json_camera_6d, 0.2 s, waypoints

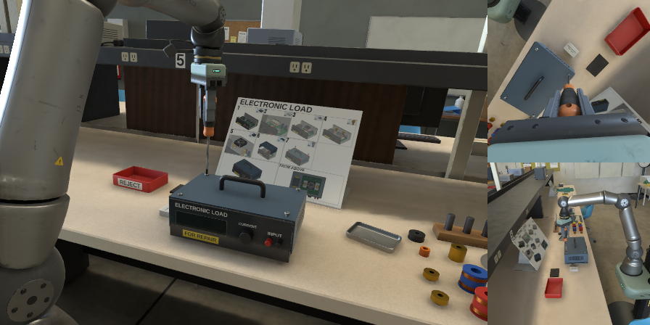R -90 -116 784, -5 95 30, -45 -29 85, 31. Base. Camera 388, 6 -95 -30
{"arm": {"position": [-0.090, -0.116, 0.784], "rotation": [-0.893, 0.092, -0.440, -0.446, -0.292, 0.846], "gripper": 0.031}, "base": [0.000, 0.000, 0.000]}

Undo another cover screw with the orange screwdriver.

{"arm": {"position": [-0.090, -0.123, 0.783], "rotation": [-0.997, -0.041, -0.059, -0.044, -0.307, 0.951], "gripper": 0.022}, "base": [0.001, 0.000, 0.000]}
